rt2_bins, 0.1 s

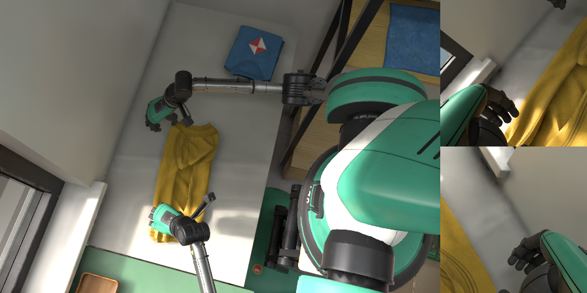R 533 -211 93, -8 -5 -100, 86 50 -10, 36, tips 15 21 124, 21 72 125, 4 72 125, -12 73 122, -27 74 109. L 426 77 98, 0 0 -100, -95 31 0, 40, tips 15 -19 124, 21 -75 125, 4 -74 125, -12 -75 121, -27 -77 110. Base. Camera 247 195 1199, 8 -32 -94, -97 -24 0

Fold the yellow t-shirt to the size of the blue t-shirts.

0 127 127 128 128 129 134 158 128 128 128 128 128 128 128 128 128 128 128 128 128 128 128 125 119 130 128 128 119 148 128 128 128 128 128 128 128 128 128 128 128 128 128 128 128 128 128 128
